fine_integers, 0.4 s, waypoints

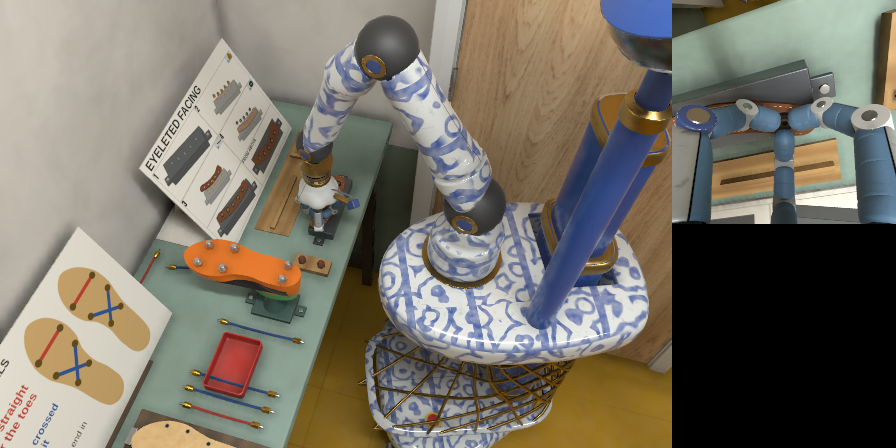R 342 -178 34, 0 0 -100, 91 41 0, 10, tips 0 -12 133, 12 6 133, -12 7 132. Base. Camera 328 662 1178, -1 -58 -81, -100 7 -3
34158,-17805,3357,-17122,-26332,16,968,0,-1204,13259,1166,588,13280,-1157,679,13244,0,0,0

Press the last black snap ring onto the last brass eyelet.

34164,-17806,3320,-17121,-26333,19,0,0,-605,12863,313,87,12682,-309,176,12695,-7,-1,0
